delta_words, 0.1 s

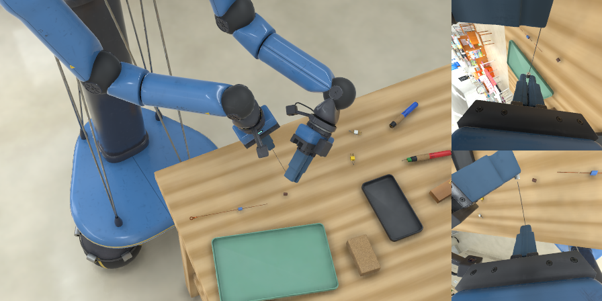R 108 1379 846, 36 93 10, -83 36 -43, 0. L 163 1375 754, -46 63 -63, 65 72 24, 7. Camera 1488, 0 86 51, 100 0 0

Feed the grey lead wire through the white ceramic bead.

R right 0 open 1 L right 0 close 7
